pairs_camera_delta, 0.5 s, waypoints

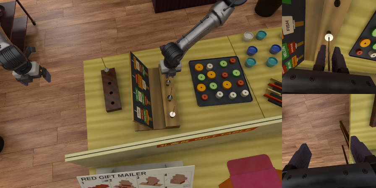R -477 -66 893, 5 41 91, 99 -16 1, 94. L 145 -103 993, 5 41 91, 99 -16 1, 18. Base. Camera 1047, -5 -41 -91

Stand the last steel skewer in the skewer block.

L: position x=-12 y=-29 z=-61 | base forward=+0 left=+0 turn_left=+0.0
